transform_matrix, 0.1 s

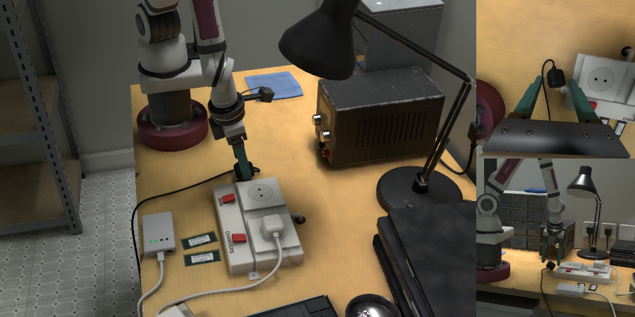R 222 130 50, -11 17 -98, 99 8 -9, 54. Camera 1109 -11 774, -78 12 -62, 18 98 -4
matrix: -0.059 0.993 -0.106 0.222 0.982 0.077 0.170 0.130 0.177 -0.095 -0.980 0.050; gripper: 0.054

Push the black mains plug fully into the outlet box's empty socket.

matrix: -0.051 0.988 -0.149 0.215 0.982 0.077 0.174 0.130 0.183 -0.137 -0.973 0.048
